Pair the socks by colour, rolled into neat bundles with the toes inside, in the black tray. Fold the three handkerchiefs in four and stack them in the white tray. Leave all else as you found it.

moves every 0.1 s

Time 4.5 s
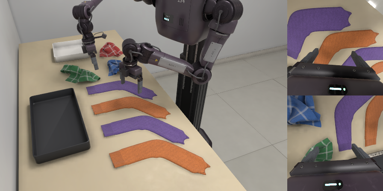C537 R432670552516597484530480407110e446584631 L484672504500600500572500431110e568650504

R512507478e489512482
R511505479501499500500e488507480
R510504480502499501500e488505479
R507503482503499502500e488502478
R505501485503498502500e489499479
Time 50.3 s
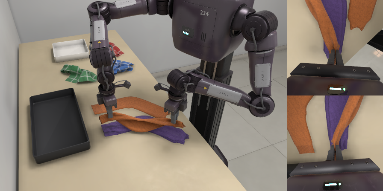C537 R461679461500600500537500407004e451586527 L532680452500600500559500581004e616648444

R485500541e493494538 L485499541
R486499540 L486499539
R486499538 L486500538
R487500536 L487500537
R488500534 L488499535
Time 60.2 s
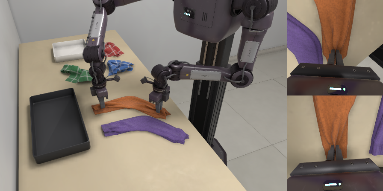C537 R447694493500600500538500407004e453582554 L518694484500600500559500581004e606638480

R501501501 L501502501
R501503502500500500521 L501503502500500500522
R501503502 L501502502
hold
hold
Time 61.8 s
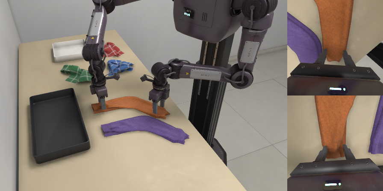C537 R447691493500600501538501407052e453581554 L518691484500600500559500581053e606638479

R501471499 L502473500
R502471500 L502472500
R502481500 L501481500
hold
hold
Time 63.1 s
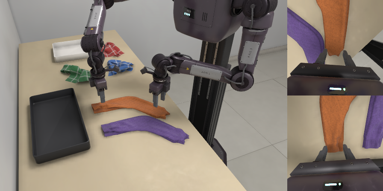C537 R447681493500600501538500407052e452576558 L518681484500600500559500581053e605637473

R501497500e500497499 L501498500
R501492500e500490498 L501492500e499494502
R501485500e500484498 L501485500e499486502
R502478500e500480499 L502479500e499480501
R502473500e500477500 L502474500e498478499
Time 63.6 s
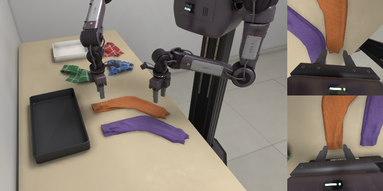C537 R447675493500600500538500407052e452570558 L518675484500600500559500581053e605632473

R501473500e500477500 L502473500e497479499
R501477500e500479499 L501477500e498480500
R501480500e500481498 L501481500e498480502
R501480500e500481498 L501480500e499480502
R501480500e500480499 L501480501e499480502
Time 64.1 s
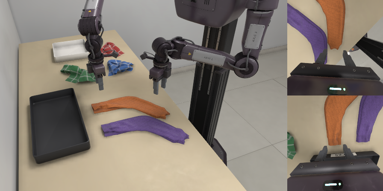C537 R447661493500600500538500407052e452558558 L518661484500600500559500581053e604620472

R501479500e500480499 L502479501e498480501
R502480500e500480499 L502480500e499480501
R502484500e500482497 L501484500e499480503
R501491500e501488497 L501492500e500486505
Le499495503
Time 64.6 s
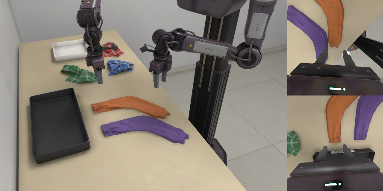C537 R447653493500600501538500407052e452548558 L518653484500600500559500581053e605610473

hold
hold
R502498500
hold
B502502502
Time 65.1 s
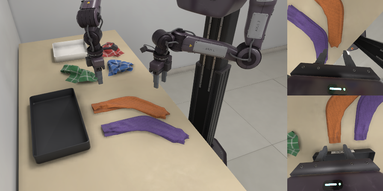C537 R447653493500600501538500407052e452548558 L518653484500600500559500581053e605610473

B509507509
B518514518
B527522527
B534529534
B539533540
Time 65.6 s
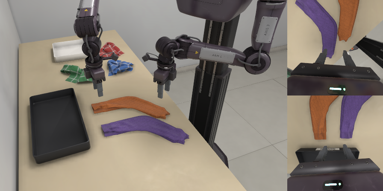C537 R451654464500600500546500411052e450548532 L522653461500600500551500586053e609610461

B542536544
B544538546
L502498504 B545539546
B543538545
B540535542
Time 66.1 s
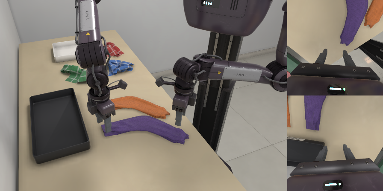C537 R465653410500600501561500421052e452548479 L536653420500600500535500594053e621610435

B535530538
B530525531
B522519523
R500498504499501500500 B514512514
B505504506
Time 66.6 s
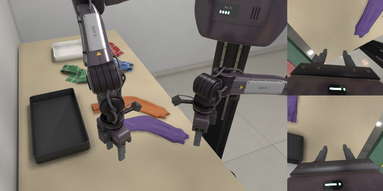C537 R477653383500600501568501426052e457548447 L547653400500600500526500596053e631610421

R499499504499500500500
hold
R499500501
hold
hold
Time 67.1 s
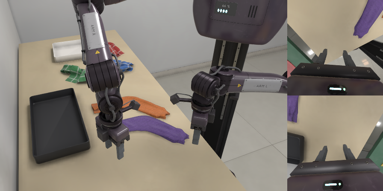C537 R476653384500600500568500426052e458548446 L546653401500600500527500596053e630610421

hold
hold
hold
hold
R505500521 L509499498
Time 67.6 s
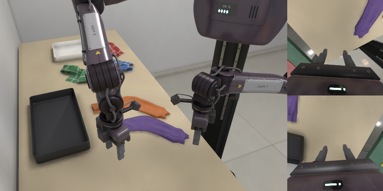C537 R476653384500600500568500426052e457548446 L546653401500600500526500596053e631610421

R509501540500500500497 L517500495
R512502548 L520500496
R512502547500499500500 L520499497
R512504546e494496529 L520499495
R513506544 L519500495
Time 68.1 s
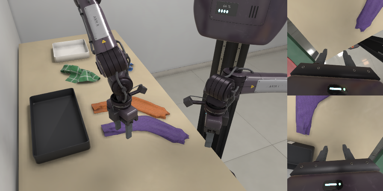C537 R482655410500600500568500427049e452547465 L556653398500600500527500596053e639610423

R514507541 L519500495
R515508542 L519500495
R516508541 L520500496
R517509540500499500497 L520500497
R517510539 L520499496
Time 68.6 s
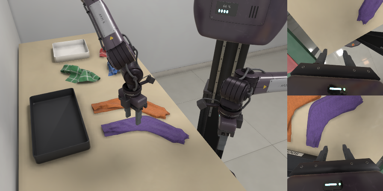C537 R490661433500600500569500428049e452547479 L567653395500600500527500596053e647609426

R518510537 L521500496
R519511536 L521500496
R519511535 L520500497
R520511534e502501508 L520500497
R521512533500499500500e502503506 L520499497
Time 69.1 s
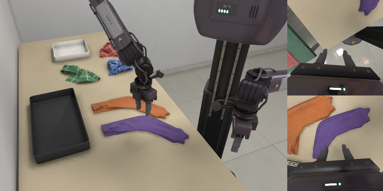C537 R499666451500600500569500428046e453548488 L576653393500600500527500596053e655607431

R521513531500496501500e503508505 L521500497500502500500
R523515532501494502500e503514499 L521500497500504500500
R524518530502493502497e503519495 L521500498500504500500
R524520529502493502500e505523495 L521499497500504500500
R525522529502493502500e507527494 L521500498500504500500
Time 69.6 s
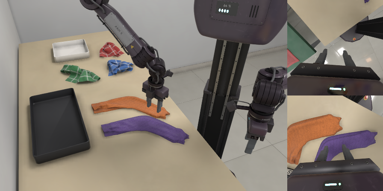C537 R513677469496600503577505436046e455557487 L588653391500600500533500594053e660604439

R525524529502493502500e510531493 L521500499499505500500
R526525527501493502500e512533491 L522500498499505500500
R526524524501494502500e515533494 L521500498500504499500
R516514514501496501500e511521499 L513500500
R506504505
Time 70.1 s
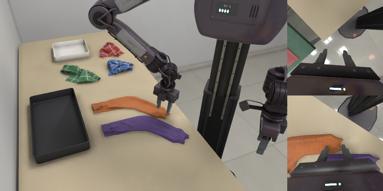C537 R524688480493600505583509445043e461573484 L597653391500600500539500592053e663601447

hold
L500499500
hold
hold
hold
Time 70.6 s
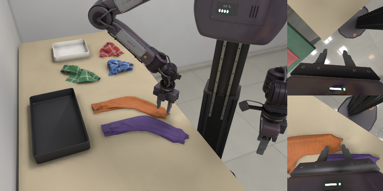C537 R524688480493600505583508445043e461573484 L597653391501600500539500592053e664601446

R501500500
hold
hold
hold
R501505500
R501511500
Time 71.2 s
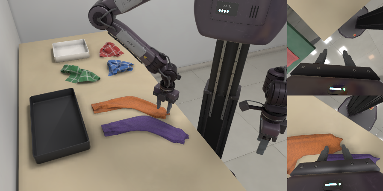C537 R524689480493600505583508445043e461573484 L597653391501600500539500592053e663601446

R501511501500500501500
R502509501
R501508500
R501506500
R501504500
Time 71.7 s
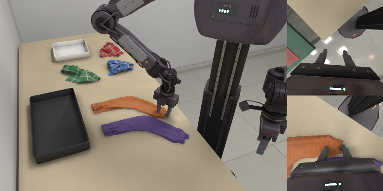C537 R524694480492600505583509445043e463577483 L597653391501600500539500592053e663601446

R500503501500500500496
hold
R499501502500500501500
R498501503501500502500
R497501504501500502496
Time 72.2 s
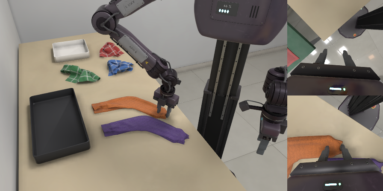C537 R524695480492600505583510445039e464577483 L597653391501600500539500592053e663601446

R496501504501500502496
R496501504501500502496
R496501504502500502500
R496501504502500502496
R495501505502500503500
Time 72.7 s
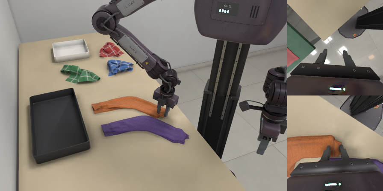C537 R522695481490599507582513445030e464577483 L597653391500600500539500592053e664601446

R496501504502500504496
R496501504502500504500
R497501503503499504496
R496502504503499505500
R497502504503500505496
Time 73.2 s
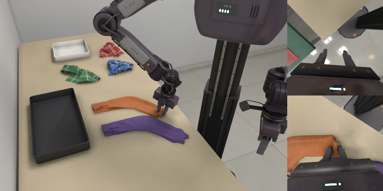C537 R521695481483598511582520446022e465579483 L597653391500600500539500592053e664601446

R496502504503500504500
R497502503502500503496
hold
R498502502501500501496
hold
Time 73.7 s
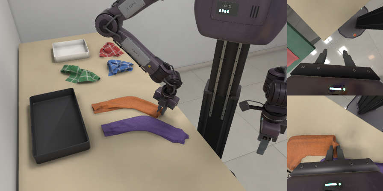C537 R520695482479597514581525447011e466581484 L597653391500600500539500592053e664601446

R499501502500500501497
hold
R501501501500500500497
R501501501
hold
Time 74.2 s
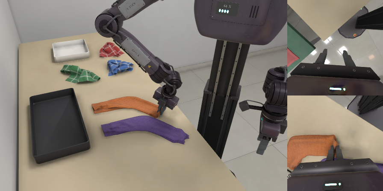C537 R520695482479597514581525447005e467581484 L597653391501600500539500592053e663601446

R501500501499500499500
R501496501497500495500
R501491501494500491506
R500489501493500489500
R499489502492500489500
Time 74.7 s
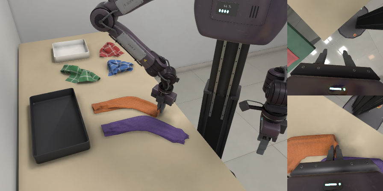C537 R520692483490599507583512445005e462574485 L597653391501600500539500592053e664601446

R497490503491500488500e490473522
R495491504491500487500e493472527
R494491506491500487500
R492492506491500487500
R491494506491500486500
